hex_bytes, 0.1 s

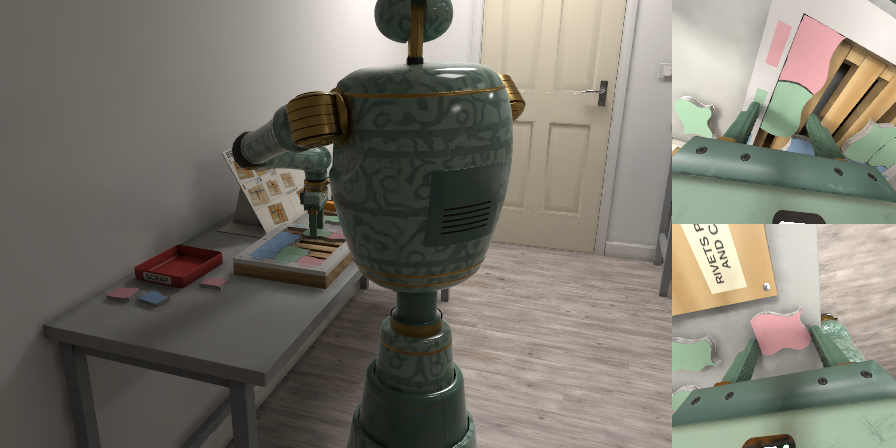R 129 688 1968, 1 100 1, 95 0 -32, 72. L -66 646 1794, -1 100 0, -21 0 -98, 67. Base. Camera 708, 0 33 94, 100 1 0

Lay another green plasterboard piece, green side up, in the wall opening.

7FC8087FD7F57FA80BB5C8008008008008008005FF800800800
